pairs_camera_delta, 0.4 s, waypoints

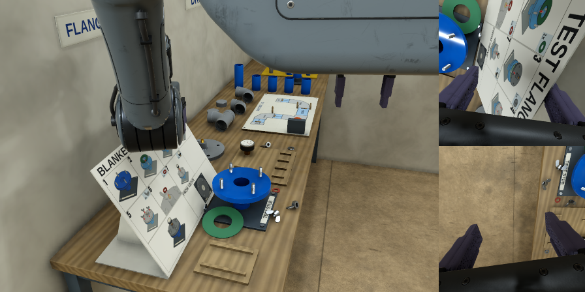R 340 -108 862, 3 89 46, -99 -4 13, 94. L -148 -46 943, 2 89 46, -99 -4 13, 94. Base. Camera 636, -3 -89 -45

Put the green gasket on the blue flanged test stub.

R: position x=+1 y=+1 z=-1 rotation rx=-0.1 ry=+0.0 rz=+0.0 | L: position x=+1 y=+3 z=-1 rotation rx=-0.2 ry=-0.1 rz=-0.4 | base forward=+5 left=-10 turn_left=+1.3
